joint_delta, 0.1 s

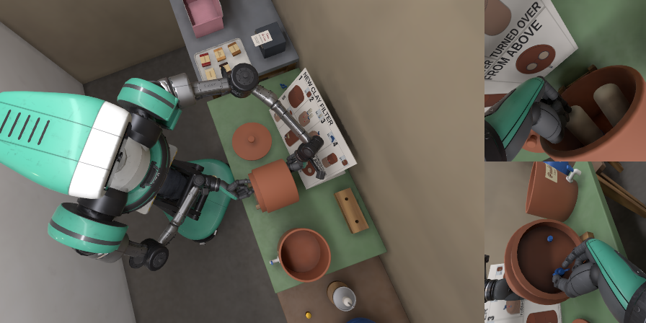R joints 27 15 -89 97 125 72 30, 385 128 99, 70 71 7, 64 -58 -50, 10, tips 23 30 123, 15 66 125, 6 44 74, -9 41 66, -21 39 59. L joints 82 45 -96 67 104 -80 63, 492 226 105, -60 -57 -56, -41 -38 83, 0, tips 21 -44 80, 17 -50 125, 6 -43 74, -10 -40 66, -22 -39 60. Torso joints 278. Base. Camera 498 0 1191, -17 18 -97, 92 38 -9

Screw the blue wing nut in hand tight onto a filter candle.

R502494479474440533471501t503500500i499502500m500500499r500500500l500500500 L500500500501500500501500t500500500i500497500m500500501r500500500l500501500 B500500500
